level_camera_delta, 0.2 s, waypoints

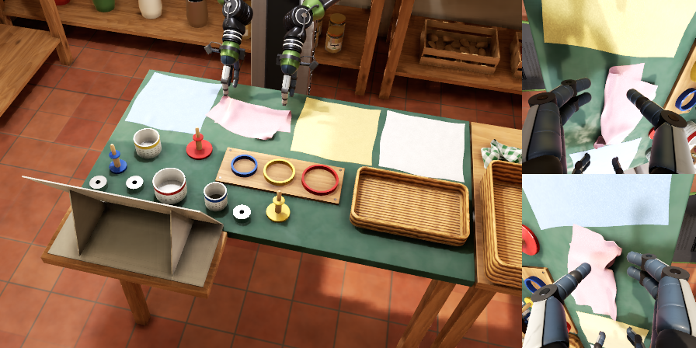R -88 1123 1318, -6 96 -27, 22 28 94, 51, tips 0 -35 146, 12 33 146, -12 33 146. L 98 1122 1275, -6 96 -28, -21 -28 -94, 50, tips 0 34 145, 12 -33 146, -12 -33 146. Base. Camera 1187, 1 76 65, 100 -1 0

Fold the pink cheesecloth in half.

R498484492506500498500t500499500i500501500m500500500 L498485493506500499501t500500500i500500500m500500500 B500500500
